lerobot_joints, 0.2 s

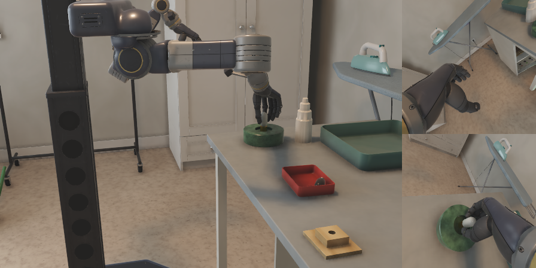R joints 24 91 -103 92 72 -45 33, 512 17 884, -1 -1 -100, 72 70 -1, 28, tips 15 26 124, 21 69 125, 3 68 126, -12 69 121, -28 71 110. L joints -89 -65 143 110 75 -108 -1, 348 448 1047, 0 0 -100, -100 0 0, 73, tips 15 -3 124, 21 -91 125, 4 -91 125, -12 -92 122, -28 -93 108. Torso joints 527. Base. Camera -3 -1386 1312, 20 93 -31, 98 -21 -2
{"right_j1.pos": 24.1, "right_j2.pos": 91.5, "right_j3.pos": -102.8, "right_j4.pos": 91.7, "right_j5.pos": 71.5, "right_j6.pos": -44.7, "right_j7.pos": 33.2, "right_grip.pos": 29, "right_thumb_x.pos": 15.0, "right_thumb_y.pos": 25.7, "right_thumb_z.pos": 124.2, "right_index_x.pos": 20.7, "right_index_y.pos": 68.5, "right_index_z.pos": 125.4, "right_middle_x.pos": 3.5, "right_middle_y.pos": 68.1, "right_middle_z.pos": 125.6, "right_ring_x.pos": -12.2, "right_ring_y.pos": 69.1, "right_ring_z.pos": 121.2, "right_little_x.pos": -28.0, "right_little_y.pos": 71.2, "right_little_z.pos": 109.5, "left_j1.pos": -89.2, "left_j2.pos": -64.9, "left_j3.pos": 142.6, "left_j4.pos": 109.5, "left_j5.pos": 75.4, "left_j6.pos": -108.1, "left_j7.pos": -1.2, "left_grip.pos": 76, "left_thumb_x.pos": 14.7, "left_thumb_y.pos": -2.9, "left_thumb_z.pos": 124.2, "left_index_x.pos": 20.9, "left_index_y.pos": -91.3, "left_index_z.pos": 125.3, "left_middle_x.pos": 4.2, "left_middle_y.pos": -90.9, "left_middle_z.pos": 125.2, "left_ring_x.pos": -12.3, "left_ring_y.pos": -92.3, "left_ring_z.pos": 121.5, "left_little_x.pos": -27.9, "left_little_y.pos": -93.1, "left_little_z.pos": 107.8, "t1.pos": 527.4, "forward.pos": 0.0, "left.pos": 0.0, "turn_left.pos": 0.0}

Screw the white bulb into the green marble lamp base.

{"right_j1.pos": 25.8, "right_j2.pos": 88.3, "right_j3.pos": -99.6, "right_j4.pos": 86.2, "right_j5.pos": 88.9, "right_j6.pos": -43.5, "right_j7.pos": 0.0, "right_grip.pos": 29, "right_thumb_x.pos": 14.8, "right_thumb_y.pos": 25.7, "right_thumb_z.pos": 124.2, "right_index_x.pos": 20.7, "right_index_y.pos": 68.6, "right_index_z.pos": 125.4, "right_middle_x.pos": 3.5, "right_middle_y.pos": 68.0, "right_middle_z.pos": 125.5, "right_ring_x.pos": -12.2, "right_ring_y.pos": 69.2, "right_ring_z.pos": 121.2, "right_little_x.pos": -27.9, "right_little_y.pos": 71.4, "right_little_z.pos": 109.5, "left_j1.pos": -89.2, "left_j2.pos": -65.0, "left_j3.pos": 142.6, "left_j4.pos": 109.5, "left_j5.pos": 75.4, "left_j6.pos": -108.1, "left_j7.pos": -1.2, "left_grip.pos": 77, "left_thumb_x.pos": 14.8, "left_thumb_y.pos": -2.6, "left_thumb_z.pos": 124.2, "left_index_x.pos": 20.9, "left_index_y.pos": -91.5, "left_index_z.pos": 125.3, "left_middle_x.pos": 4.2, "left_middle_y.pos": -91.1, "left_middle_z.pos": 125.2, "left_ring_x.pos": -12.4, "left_ring_y.pos": -92.1, "left_ring_z.pos": 121.5, "left_little_x.pos": -28.1, "left_little_y.pos": -93.7, "left_little_z.pos": 107.5, "t1.pos": 527.4, "forward.pos": -0.1, "left.pos": 0.0, "turn_left.pos": 0.0}
